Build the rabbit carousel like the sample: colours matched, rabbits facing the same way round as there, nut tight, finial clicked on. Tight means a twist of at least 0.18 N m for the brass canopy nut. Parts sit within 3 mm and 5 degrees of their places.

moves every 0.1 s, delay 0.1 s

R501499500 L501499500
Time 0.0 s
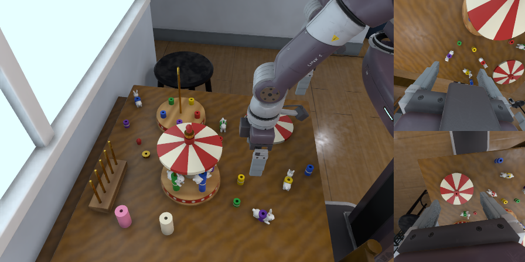C547 R581647443499600500494500400094e607525443 L537648366500600500505500600094e580535359

B500499503
B500495511
B501490523
B501484535
B502480545
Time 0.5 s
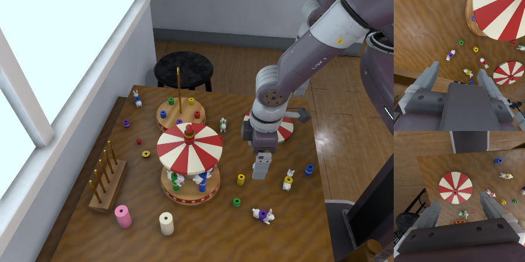C547 R579647441499600500498500400094e605525443 L538648363501600500501500600094e581535359

B502476554
B503472562
B504469570
B504467576
B504465579
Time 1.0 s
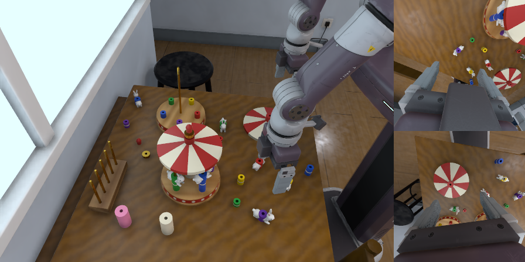C547 R569647438499600500520500402094e595525445 L547648352500600500479500598094e589535357

B504464581
B505464581
B505465580
B504466576
B503469570
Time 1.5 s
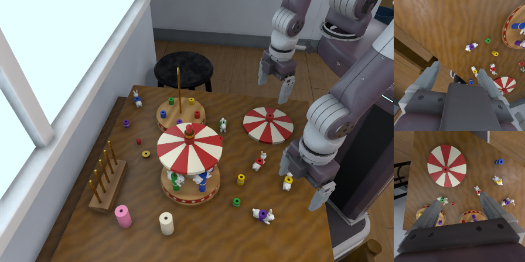C547 R558647430500600500548500412094e581525444 L561648341500600500451500587094e601535358

B503472564
B503475556
B502479547
B501484537
B501489525
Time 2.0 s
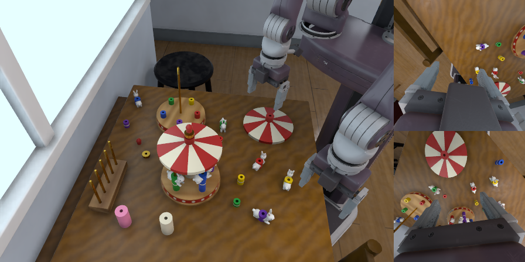C547 R551647422500600500565500424094e570525441 L573648336500600500434500575094e609535361

B501494513
hold
hold
hold
hold
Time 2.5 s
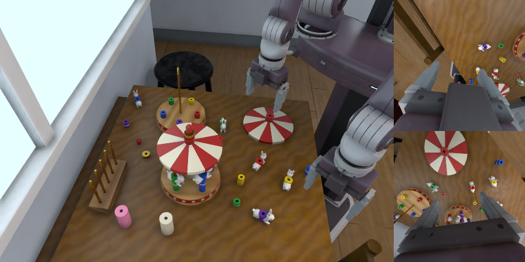C547 R551647421500600500568500427094e568525439 L576648335500600501431500573094e610535362

hold
hold
R501503501e500504500 L501503501e500504500
R501510500e500511500 L501510500e500511500
R501518500e500519500 L501518500e500519500
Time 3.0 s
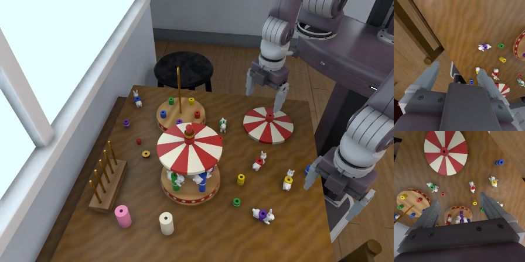C547 R551648421500600500568500426094e568525439 L576649336500600500431500573094e610536362

R500523500e499524499 L500523500e499524499
R500528501e497527497 L501528501e498526498
R501526501e497525497 L501526501e498525499
R501522501e499522499 L501522501e500523500
R501520501e500521500 L500520501e500522500
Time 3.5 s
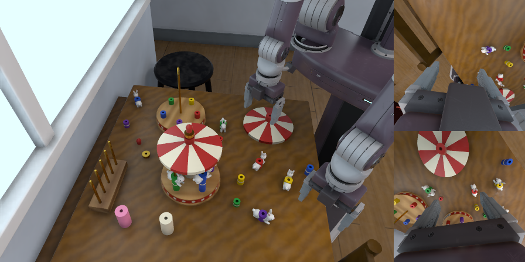C547 R551662421500600500568500426094e567538438 L576662335500600501431500573094e610548362

R501520501e500522500 L501520501e500522500
R501521500e500522500 L501521500e500522500
R501521500e501522500 L501521500e500522500
R500518500e502520502 L501518500e501520501
R500513501e504516504 L501513501e502517502
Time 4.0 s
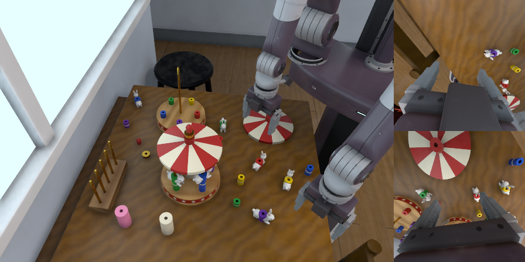C547 R551673421500600500568500427094e567549438 L576673335500600500431500573094e610559362

R501506501
hold
hold
hold
hold
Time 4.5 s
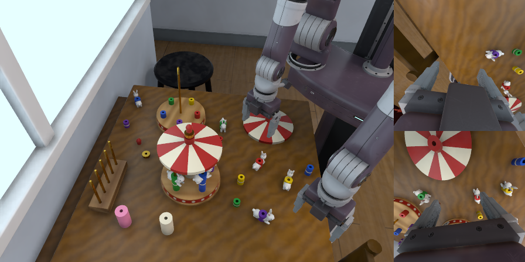C547 R551675421500600499568500426094e568553439 L576676336500600500431500573094e611563362

R493495503
R484493506500499500460
R470505511500498500460
R457520515500497500464
R448529517500497501500
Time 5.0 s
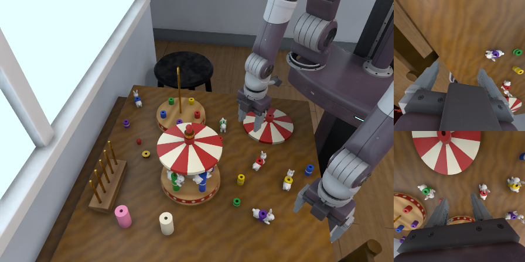C547 R542676424500600499569499428054e564554441 L576676336500600500431500573094e610563362

R448531517500497501500
R461529514500497501500
R476524510
R489514505
hold
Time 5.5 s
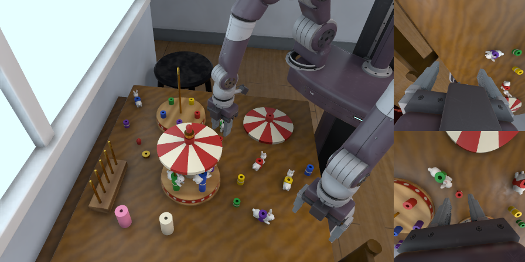C547 R521691431501600499572499431041e545568442 L576676336500600500431500573094e611563362

L501500500
hold
R501500500
hold
hold
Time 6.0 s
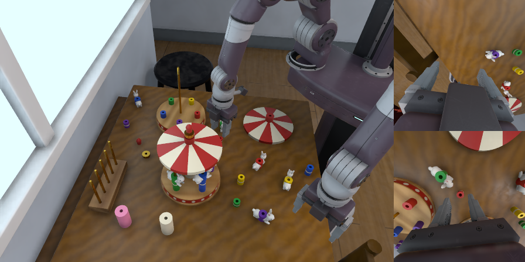C547 R521691431500600499572500431041e544569442 L576676336500600500431500573094e610564362

R502499500
hold
hold
hold
R501511500
R501523499
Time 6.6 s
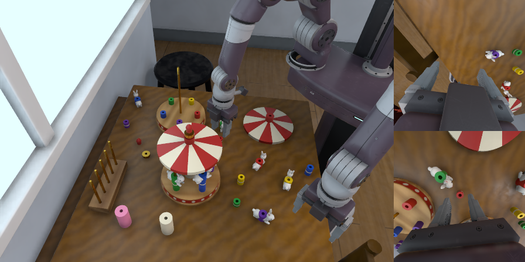C547 R521692430499600499572500431041e544569442 L576676336500600500431500573094e610564362

R501526499
R500521499500499501500
R501512500
R502503500500500501500
hold
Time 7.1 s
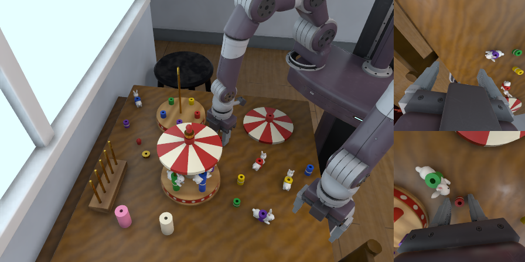C547 R521702430499600500573500432041e539578439 L576676336500600500431500573094e610563362

hold
R500499501
R500499501500500500460
hold
hold
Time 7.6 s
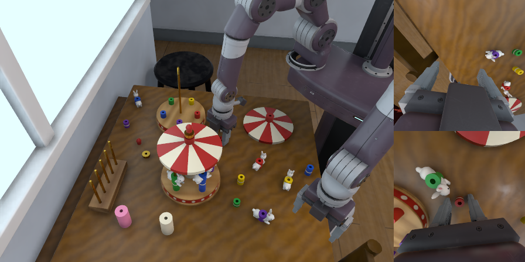C547 R521702430499600500573501431024e539578439 L576676336500600500431500573094e610564362

hold
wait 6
R498487503500501500500
R493475508500503500500
R483469521500509500500
R473469533500515500500
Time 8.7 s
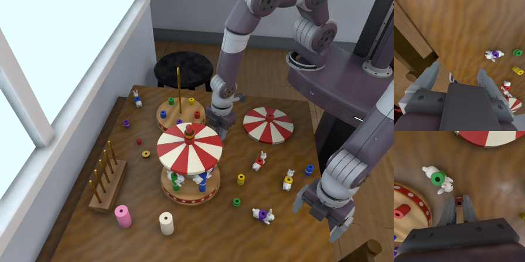C547 R520697431499600500572501430019e541574441 L576676336500600501431500573094e610564362

R467469540500518500500
R465470541501518500500
R470478535501515500500
R477490527501511500500
R488506516
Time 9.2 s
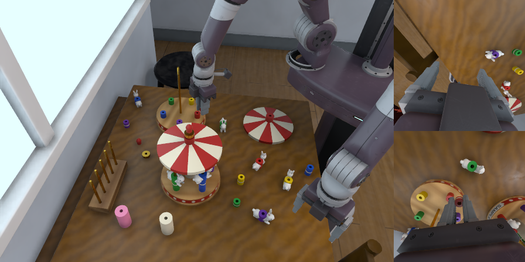C547 R504682450499600499549500413019e540565457 L576676336500600500431500573094e610564362

R496516506
R500514502
hold
hold
hold
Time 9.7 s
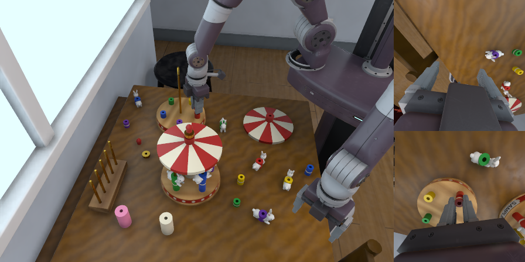C547 R500687454499600500545500411019e536570459 L575676336500600500431500573094e610564362

hold
R502503499500501500500
R502507498
R502505499
hold
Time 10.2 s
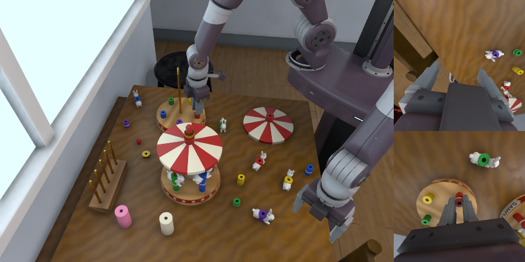C547 R501688454499600500544500410019e535571459 L576676336500600500431500573094e610564362

hold
R501499500
R501499500500500500513
hold
hold
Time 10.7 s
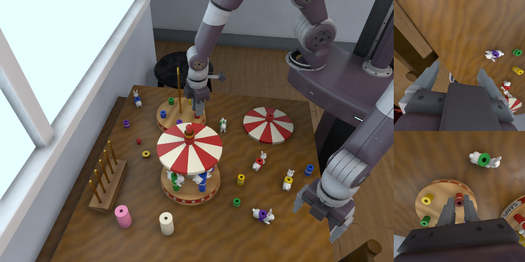C547 R501689454499600500544500410033e535571459 L576676336500600500431500573094e610564362

hold
R501497500
R501486500
R504474497500499500500
R517473488500496500500
R530479477500492500508
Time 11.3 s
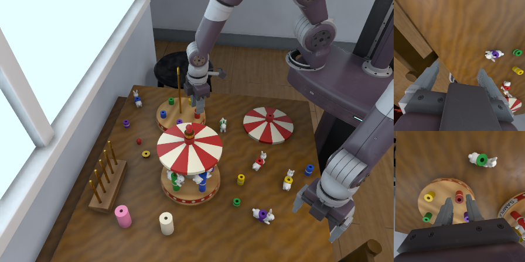C547 R501684453499600500545500411032e538567459 L575676336501600500431500573094e610564362

R542487467500486500500
R548493461500481500500
R548496456500479500500
R545496452500478499500
R538496447499478499500
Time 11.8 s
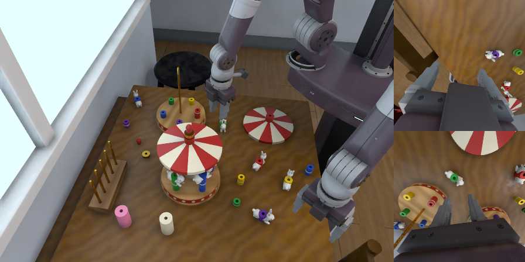C547 R521677436498600500566502425040e551558448 L576676336500600500431500573094e610564362

R530496443499478499500
R520496439499478499500
R514497437499478499500
R509499436499478499500
R505502439499480499500
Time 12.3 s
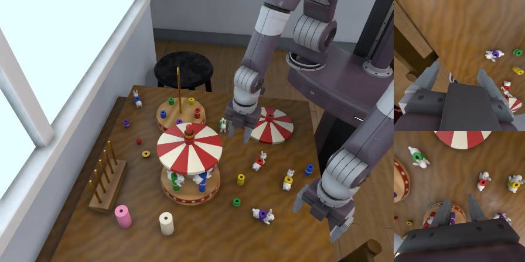C547 R535676406498600500590502456040e560559432 L576676336500600500431500573094e610564362

R503513452499486499500
R503524468499493500500
R502530484499497500500
R501529495
R501519500
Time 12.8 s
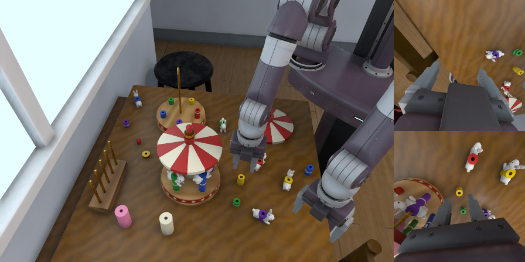C547 R536684384499600501597501476040e559570417 L576676335500600500431500573094e610563362

hold
hold
R500499500
R500502500
R500512501499500500500
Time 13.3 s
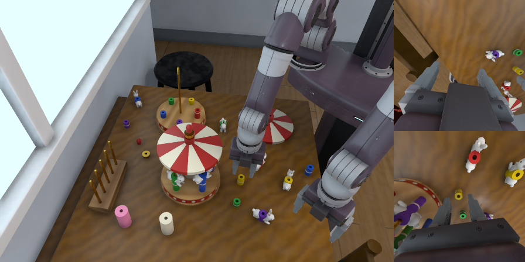C547 R536689384499600500597501477040e558573416 L576676336500600500431500573094e610563362

R500523501
R500526502
R500522502
R500512501
hold
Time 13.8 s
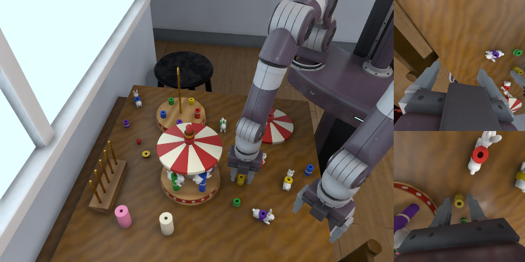C547 R536699384500600499597500477040e556581413 L576676335500600500431500573094e610563362

R501499501
R501499501500500500460
hold
hold
hold
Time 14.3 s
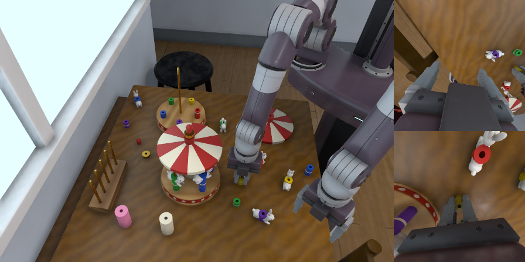C547 R536700384500600499597500477019e555582412 L576676336500600500431500573094e610563362

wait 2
R500483500
R500466501
R501451503
R501446506500501500500
R499452518500505500500
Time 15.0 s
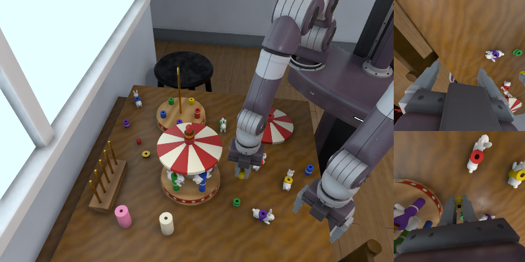C547 R536688385499600499597500477019e558573416 L576676335500600501431500573094e610563362

R497465532501509499500
R496478548501514499500
R495488559501518500500
R493496565501520500500
R492501567501521500500
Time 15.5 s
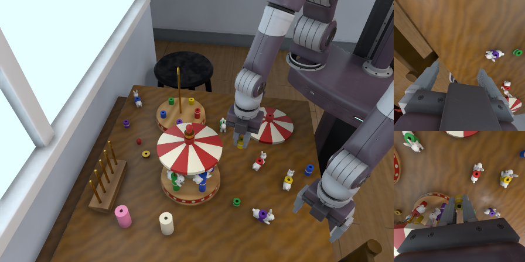C547 R534672403499600498591500458019e561557433 L576676335500600501431500573094e610564362

R487504566501522500500
R482504564502522500500
R476504562502521500500
R470504559501521500500
R464505556501522500500
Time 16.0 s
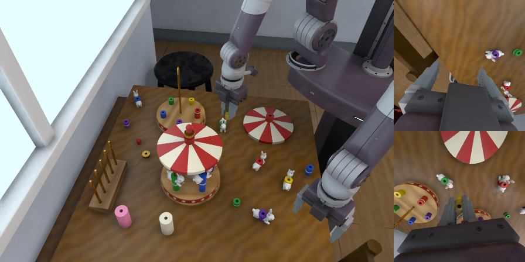C547 R526674436500600498569499428019e555555450 L576676336500600501431500573094e610564362

R460505553502522501500
R457504551502521501500
R456504548502520501500
R460508543501516501500
R466512536501510501500
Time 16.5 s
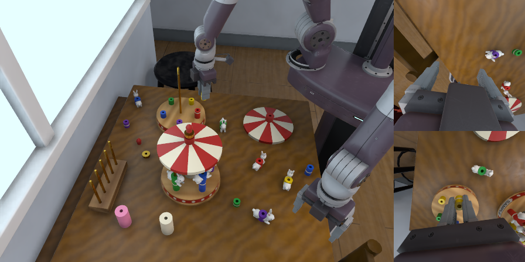C547 R504676463500600499537499407019e543561465 L576676336500600500431500573094e610564362

R480518522501505501500
R493522510
R500515502
R501505500
hold
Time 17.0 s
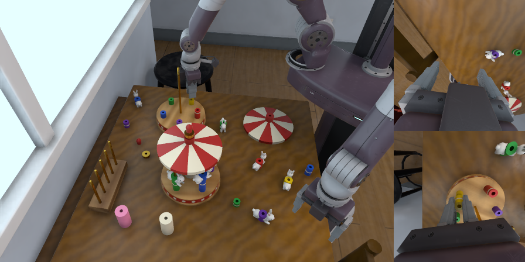C547 R495685473499600500528500404019e534570471 L575676336500600500431500573094e610564362

hold
R501504500
R501507500
R501505500
R501501500
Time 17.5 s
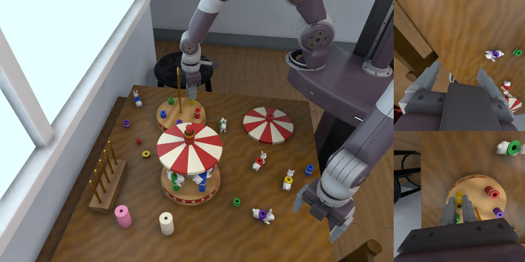C547 R495687473499600500528500404019e533572471 L576676336500600500431500573094e610564362

hold
hold
R501499500500500500514
hold
hold
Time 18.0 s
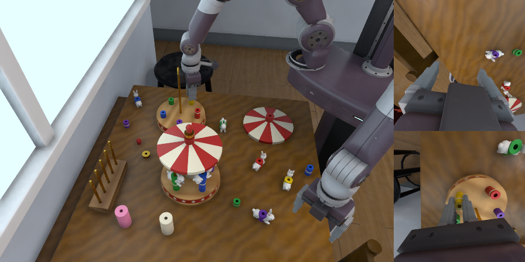C547 R495687473499600500528500404020e533572471 L576676336500600500431500573094e610564362

hold
R501496500
R501482500
R503467498
R513463491500499500500
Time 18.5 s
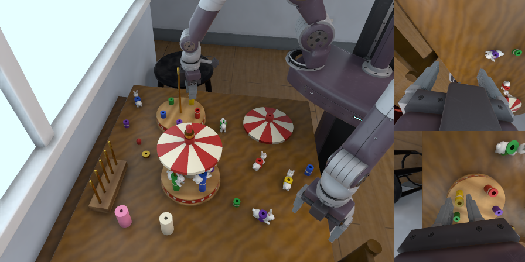C547 R494683473499600500528500404033e534570471 L575676336501600500431500573094e610564362

R524467482500497500500
R538480471500492500500
R550492462500487499508
R556499458500484499500
R556501457499482499500
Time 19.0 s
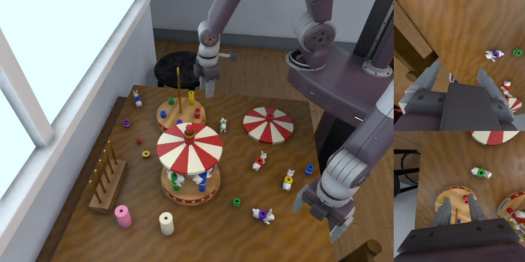C547 R512672459498600500541501409041e548557464 L576676336501600500431500573094e610564362

R555502455499482499500
R553502453499482499500
R546502448499482499500
R537503443499482499500
R525503438499482499500
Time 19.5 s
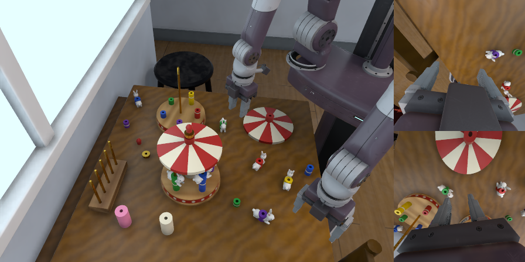C547 R537673434498600500568501426041e561552450 L576676336500600500431500573094e610564362

R515503436499482499500
R504503434499482499500
R495503432499482499500
R488503431499482499500
R485503432499482499500
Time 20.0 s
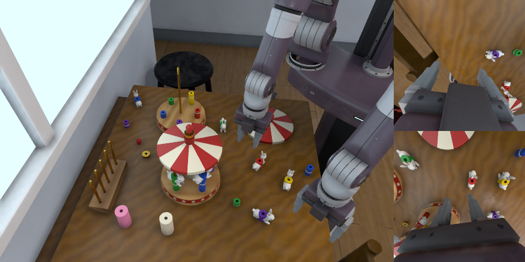C547 R540675400499600501587501451041e564558431 L576676336500600500431500573094e610564362

R483504432498483500500
R484506435498485500500
R487515446499489500500
R490526461499494500500
R495533479
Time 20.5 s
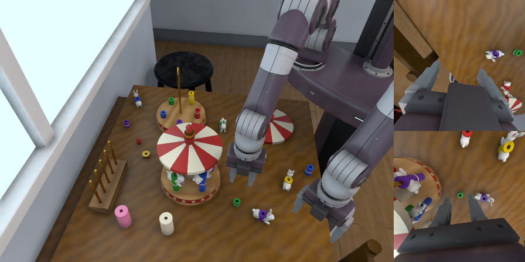C547 R532680368500600501597500475041e559573412 L576676335500600500431500573094e610563362

R499533493498499501500
R501521500
hold
R500500501
hold
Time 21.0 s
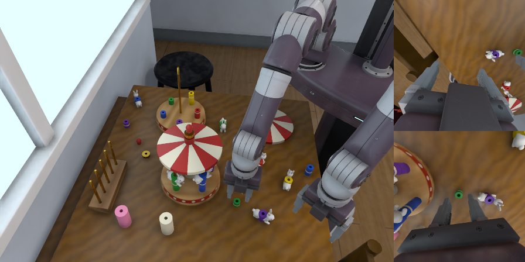C547 R531690364499600499597500476041e557584407 L576676336500600500431500573094e611563362

hold
hold
R500512501
R500524501
R500527501
R500522501500500500500
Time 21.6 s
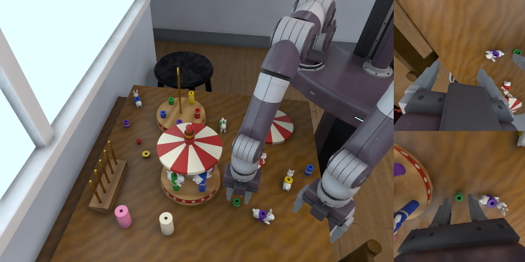C547 R531696364499600499597500476041e556588406 L576676336500600500431500573094e610563362

R501513501
hold
hold
hold
R500499501500500500460
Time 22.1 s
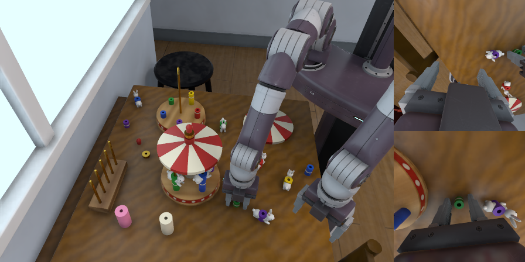C547 R531702364499600499597500476041e555593404 L576676336500600500431500573094e610563362

hold
hold
hold
hold
hold
R501489502
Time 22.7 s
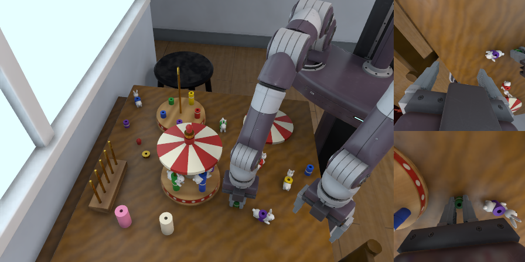C547 R531702364499600499597500476019e555593404 L576676335500600501431500573094e610563362

R503481505
R508482514500501500500
R513488524500502499500
R515489528500503499500
R514489529501503500500
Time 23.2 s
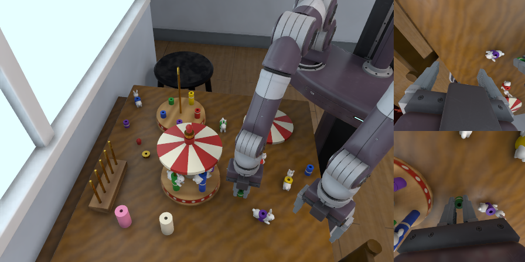C547 R535695371500600499597500474019e557584408 L576676336500600501431500573094e610563362

R512489529501503500500
R510489530501503500500
R507490532500503499500
R504491532500503499500
R501492533501504500500
